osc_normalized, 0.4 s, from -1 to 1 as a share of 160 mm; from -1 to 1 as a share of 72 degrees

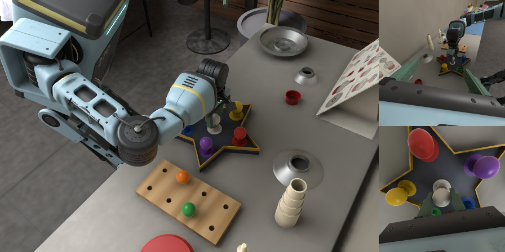R 491 -126 65, 1 0 -100, -51 -86 0, 38. L 541 197 329, 8 -93 -35, -95 4 -32, 110. Base. Camera 603 -795 838, -19 62 -76, 98 20 -8

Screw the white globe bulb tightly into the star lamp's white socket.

[0.003, -0.007, -0.002, 0.005, 0.004, -0.653, 0.42, 0.000, 0.000, 0.000, 0.000, 0.000, 0.000, -1.00, 0.000, 0.000, 0.000]
